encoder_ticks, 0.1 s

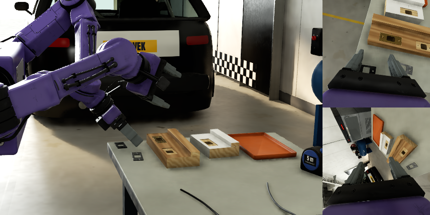R joints 131 84 65 132 83 43 94, 499 -182 1067, 66 59 -46, -39 -25 -89, 71. L joints 134 11 52 131 46 77 107, 439 48 881, 67 9 -74, 12 -99 0, 71. Torso joints 656. Camera 267 -1461 1316, 16 96 -22, 99 -16 1
3544,3002,2791,3550,2993,2542,3118,71,3571,2179,2642,3534,2573,2925,3266,71,656

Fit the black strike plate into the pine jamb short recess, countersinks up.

3544,3002,2791,3551,2992,2543,3119,71,3606,2206,2660,3590,2588,2945,3268,73,656
